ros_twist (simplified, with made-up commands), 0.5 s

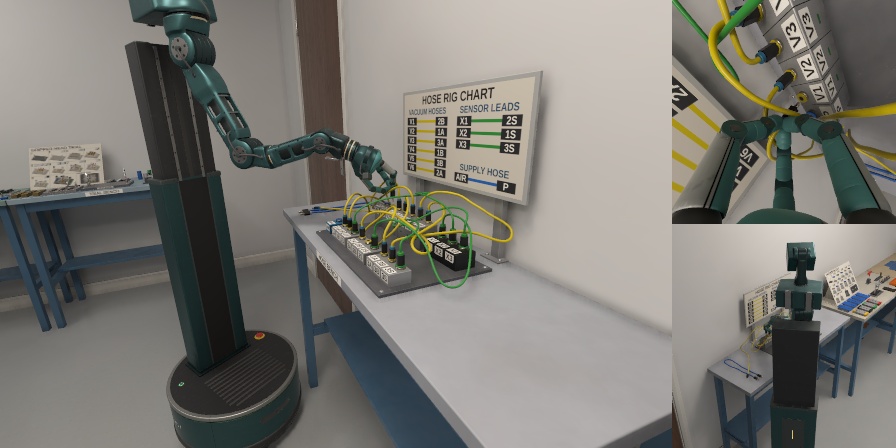R 601 279 1018, 29 61 -73, -95 9 -31, 2, tips 0 -10 151, 6 3 150, -10 6 151. Base. Camera 1156 -603 1230, -63 71 -30, 76 65 -6

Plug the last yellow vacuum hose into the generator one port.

twist: {linear: {x: 0.000, y: 0.001, z: 0.000}, angular: {x: 0.00, y: 0.00, z: 0.00}}
gripper: {position: 0.000}
thumb: {thumb_x: 0.000, thumb_y: 0.000, thumb_z: 0.000}
index: {index_x: 0.000, index_y: 0.000, index_z: 0.000}
middle: {middle_x: 0.000, middle_y: 0.000, middle_z: 0.000}
cmd_vel: {linear: {x: 0.000, y: 0.000}, angular: {z: 0.000}}
